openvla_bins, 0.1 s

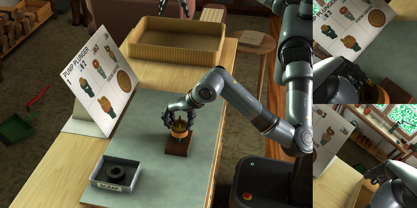R 79 -394 1698, 1 81 59, -95 -17 25, 96, tips 17 -13 122, 29 106 123, 6 107 125, -18 107 121. L 83 67 1358, 2 81 59, 86 29 -43, 45, tips 17 -17 123, 27 -79 125, 6 -79 124, -15 -72 121. Base. Camera 966, -1 -81 -59

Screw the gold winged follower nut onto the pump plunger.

128 128 128 128 128 128 255 128 128 128 128 128 128 128 128 128 128 128 128 128 128 128 128 128 128 130 128 129 128 128 127 127 128 128 128 128 127 128 128 128 128
